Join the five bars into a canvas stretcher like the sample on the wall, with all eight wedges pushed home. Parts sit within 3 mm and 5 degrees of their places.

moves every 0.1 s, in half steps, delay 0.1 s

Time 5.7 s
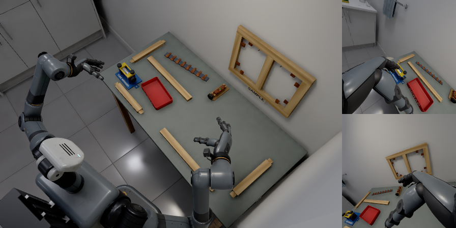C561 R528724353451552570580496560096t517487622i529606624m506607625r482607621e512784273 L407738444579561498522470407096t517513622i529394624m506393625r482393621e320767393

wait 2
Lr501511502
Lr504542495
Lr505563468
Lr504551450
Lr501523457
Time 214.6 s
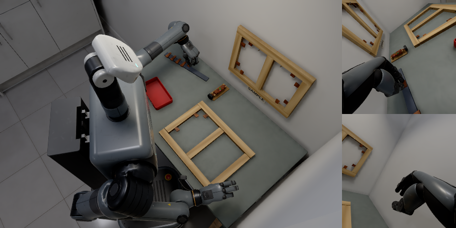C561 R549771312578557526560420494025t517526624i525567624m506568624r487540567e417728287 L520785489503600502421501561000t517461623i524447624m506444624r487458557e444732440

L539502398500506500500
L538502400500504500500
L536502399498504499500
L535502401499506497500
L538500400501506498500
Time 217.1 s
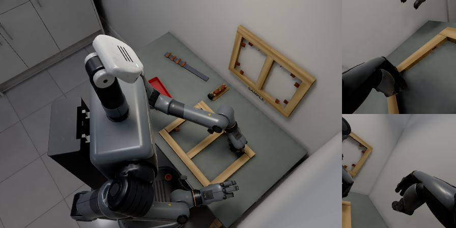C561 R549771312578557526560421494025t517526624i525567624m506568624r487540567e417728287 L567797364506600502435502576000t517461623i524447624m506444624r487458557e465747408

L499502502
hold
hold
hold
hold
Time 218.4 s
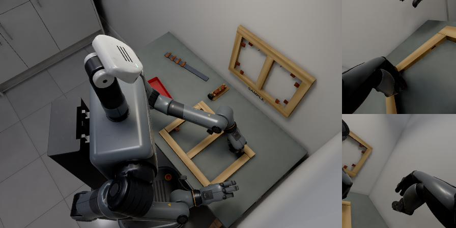C561 R549771312578557526560420494025t517526624i525567624m506568624r487540567e417728287 L567798364507600502435503576000t517461623i524447624m506444624r487458557e465747408

L503512499
hold
hold
L500500500
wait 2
L504500502498502499500
L507502504
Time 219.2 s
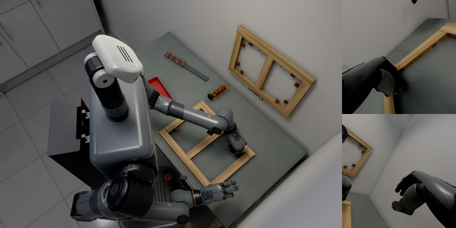C561 R549771312578557526560420494025t517526624i525567624m506568624r487540567e417728287 L568800363508600501435504576000t517461623i524447624m506444624r487458557e465747408

hold
L504504502499500502500
hold
L502502501
L503500504
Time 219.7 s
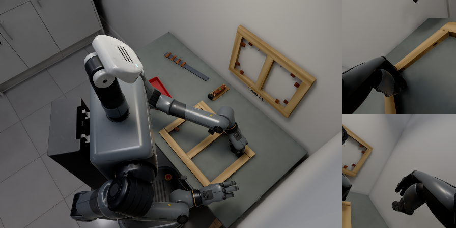C561 R549771312578557526560420494025t517526624i525567624m506568624r487540567e417728287 L569801364507600500436505576000t517461623i524447624m506444624r487458557e466747409

hold
L504498505498500504500
L506498506496500507500
L507498504496500507500
L505498503497500505500
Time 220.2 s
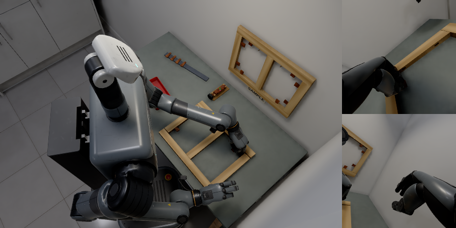C561 R549771312578557526560420494025t517526624i525567624m506568624r487540567e417728287 L570800365504600498436504576000t517461623i524447624m506444624r487458557e468746409

hold
hold
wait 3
L502500501
L503500504499498502500
L504500505
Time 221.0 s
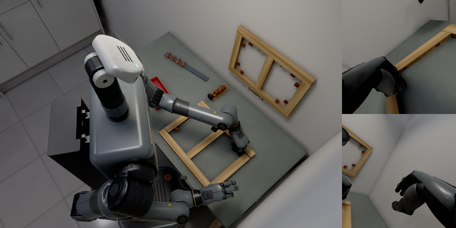C561 R549771312578557526560420494025t517526624i525567624m506568624r487540567e417728287 L570800365503600497436504576000t517461623i524447624m506444624r487458557e470746409

L504500502r500499499
Lt501496499i500501499m500501499r500500502
Lt500502500i500495500m500497500r500502506
Lt500507501i501492501m500494501r500501507
Lt500508501i501492501r500501506
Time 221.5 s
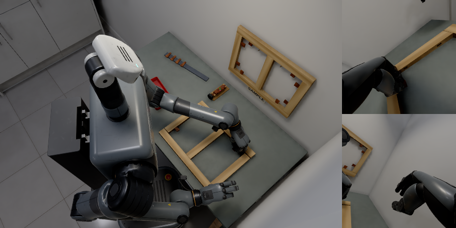C561 R549771312578557526560420494025t517526624i525567624m506568624r487540567e417728287 L571800366502600497435503576000t517461623i524446624m506443624r487458559e470746409

Lm500497500r500501505
Lt500502500
hold
Lt500502500i500498500m500498500
Lt500503500i500497499m500497500
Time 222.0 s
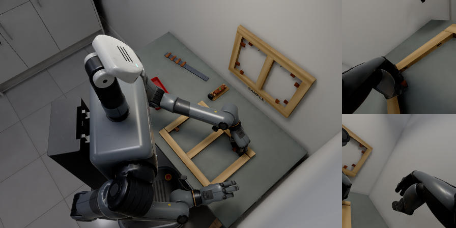C561 R549771312578557526560420494025t517526624i525567624m506568624r487540567e417728287 L571800366502600497435503576014t517468623i525438625m506438624r487460567e470746409

hold
Li500498500
L500498500t500503500i500497500m500497500
L500484500t500503500i500497500m500496500
L502470501500498500500t500503500
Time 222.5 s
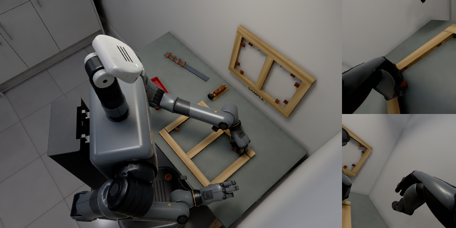C561 R549771312578557526560420494025t517526624i525567624m506568624r487540567e417728287 L571799366502600497435503576022t517472623i525434624m506434624r487460567e470746409

L502472501500490500500t500507500i501493500m500493500
L502482501500482500500t500512500i501488500m500489500
L502490501501474498500t500516500i501484500m500485500e481506492
L504498502501468498500t500518500i502483500m500483500e482504499
L503502504502466501500t500517500i501485500m500484500e486502501
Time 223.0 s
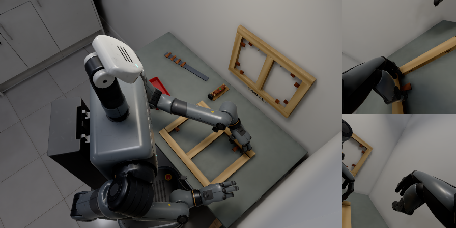C561 R549771312578557526560420494025t517526624i525567624m506568624r487540567e417729287 L572794366503600497424504564052t517487624i527418624m506419624r487460567e468746409

L504500502503466499500t500511500i501490500e488502498
L502500501501466498500e487502495
L502500501501466498500e489502494
L502500501501466498500e492502493
L504502502501466498500e495502493
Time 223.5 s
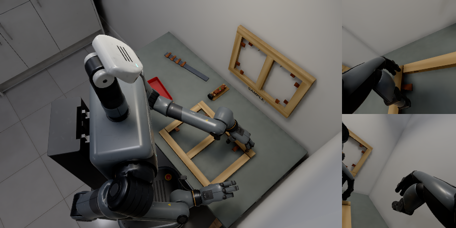C561 R549771312578557526560420494025t517526624i525567624m506568624r487540567e417728287 L572794367503600499407504536079t517501624i528406624m506406624r487460567e464747408

L504502502501468498500e498502492
L503500504501468498500e498502492
L503500504501466498500e502502492
L503500504501466498500e506500494
L504500502501466498500e507500495
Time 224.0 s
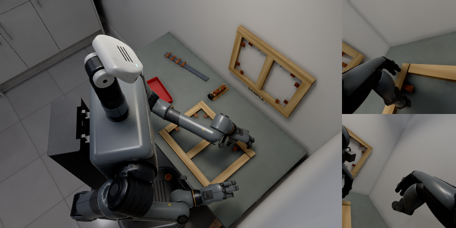C561 R549771312578557526560420494025t517526624i525567624m506568624r487540567e417729287 L573794368504600500400504505079t517501624i528406624m506406624r487460567e464747406

L504500502501466498500e510500494
L504500502501466498500e514498496
L504500502499466497500e515498497
L503500504499466497500e517498498
L503498504501468498500e522496498
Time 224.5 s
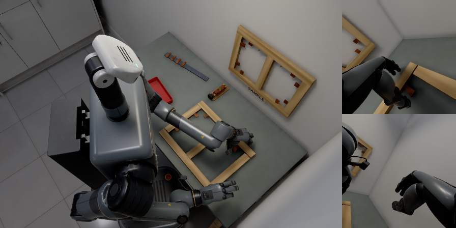C561 R549771312578557526560420494025t517526624i525567624m506568624r487540567e417728287 L574795368506600500404506473079t517501624i528406624m506406624r487460567e467747404

L503500504501468498500e524496497
L504500502499466497500e525496495
L503500504501466498500e526494494
L504498502501470498500e526492494
L502500501500482500500
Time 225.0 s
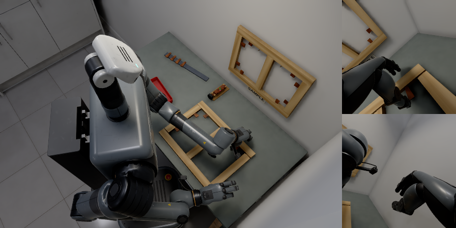C561 R549771312578557526560420494025t517526624i525567624m506568624r487540567e417729287 L575795369507600502417507444079t517501624i528406624m506406624r487460567e473746403

hold
L500500500500498500500
hold
hold
L500516500499502502500e508496515
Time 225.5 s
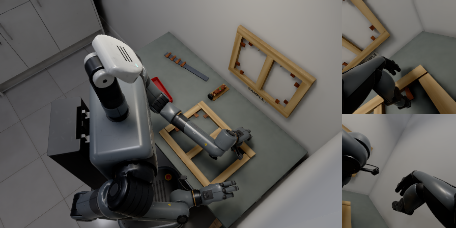C561 R549771312578557526560420494025t517526624i525567624m506568624r487540567e417728287 L575795369507600502421507439079t517501624i528406624m506406624r487460567e475745402

L500532500496504503500e516492525
L501534503e519490524
L501528503500500500500t500497500i500504500m500503500e519492519
L502518501t500492500i499509500m500509500e512496511
L500508500t500488500i499513500m500512500
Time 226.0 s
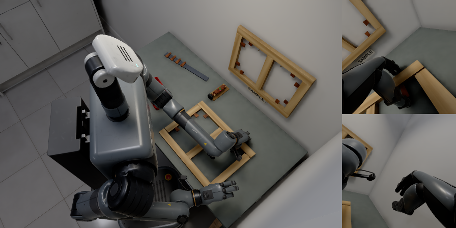C561 R549771312578557526560420494025t517526624i525567624m506568624r487540567e417728287 L575802369506600501420505440075t517499624i528408624m506407624r487460567e479744407

L500502500t500501500i499513500m500512500
Lt500501500i500501500
L501502503t501490500i500503500m500503500r500500499
L503502504t501475498i499508499m500507498r500500497
L504502505t503462493i499516498m500513496
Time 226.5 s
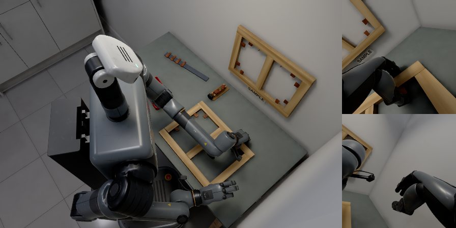C561 R549771312578557526560420494025t517526624i525567624m506568624r487540567e417729287 L575802369506600501420505441055t517492624i527419625m506420625r487460566e479743408

L504502505t503464492i499516497m500515495r500500497
Lt504462490i498521496m500520494r500500497
Lm500520495r500500497
Lr500500497
Lt504464491m500519495r500500497
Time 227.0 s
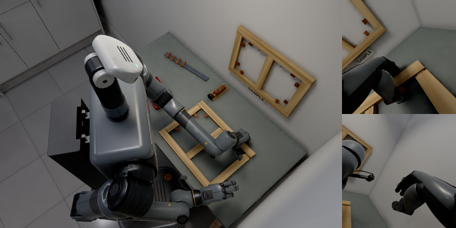C561 R549771312578557526560420494025t517526624i525567624m506568624r487540567e417729287 L576802370506600501420505441050t516488624i527421624m506421624r487460561e480743408

Lt503466492i499519497m500518495
Lt503469493i499517497m500516496r500499498
Lt503471495i499516498m500515497r500499498
Lt503473495i499515498m500514497
R495502502501498503500 Lt503474495i499514498r500499499
R471508512501490510500 L499500497t503475496m500513497r500499499
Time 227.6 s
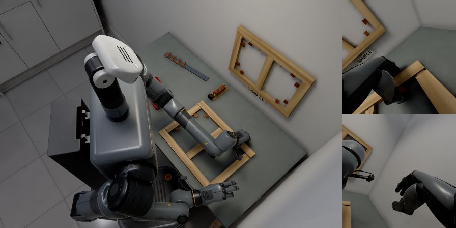C561 R549771312578557526561421494025t517526624i525567624m506568624r487540567e417729287 L576802370506600501420505441051t516488624i527421625m506420624r487459557e480743408

R443516521502480517500 L497500494t503474496m500514497r500498499
R429520525505474521500 L493500492t503472495i499516498m500515497
R428520527506472519500 L494500490t503471494m500515496
R432522529506472519500 Lt503470494m500515496
R439524533507474520500 Lt503477496i499512498m500512497
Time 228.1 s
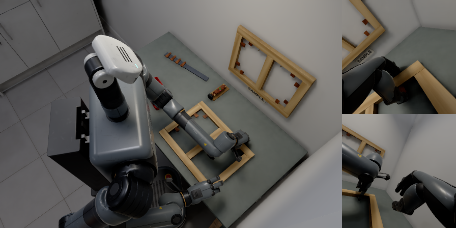C561 R532776319560567543573431506025t517526624i525567624m506568624r487540567e413722269 L575802368506600501420505441051t516488623i526421625m506421625r486457556e479744407

R445522539509472516500 Lt501492500i500504500m500504500
R452522542510472515500 Lt500501500i500499500m500499500
R458522548512472516500 Lt500501500
R467522553512472516500 L500496500i500499500
R475524559513472514500 L500470500t501500500i500499500m500499500
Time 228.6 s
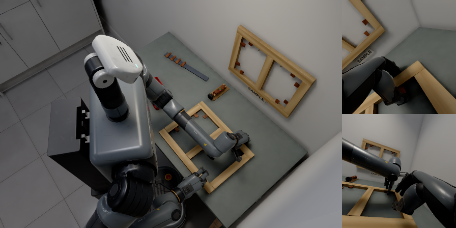C561 R517783332536570562579442520025t517526624i525567624m506568624r487540567e421719249 L575802368506600501420505441055t516491623i527419625m506419625r486457556e479744407

R479524564516472513500 L498442504t501496500i500501500m500501500r500503511
R480524566517472511500 L488444530498500504500t501489499i500505499m500505499r500503509
R482524567518474510500 L478462558497500505500t502481498i499509499m500509498r500501504e472496548
R486528563516476509500 L468482576497500505500t500499500i500501500m500501500r500500503e461494559
R489532553514480508500 L469496579495500504500i500497501
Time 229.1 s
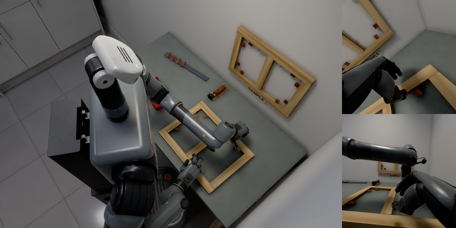C561 R510789350511562578579447531025t517526624i525567624m506568624r487540567e440729243 L572791376504600500419503441036t517477622i526425624m506425623r487459564e476743413

R495530531 L479510552m500496501
R498526508 L492520519499500502500i500498500
R499516497 L497516501
hold
hold
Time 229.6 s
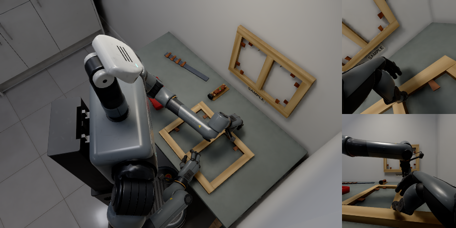C561 R509796356504558581578447534025t517526624i525567624m506568624r487540567e445735248 L568793386502600498419500441048t516485623i526421625m506421624r487460567e469743421

L502500501
hold
hold
hold
R498508499 L497508496
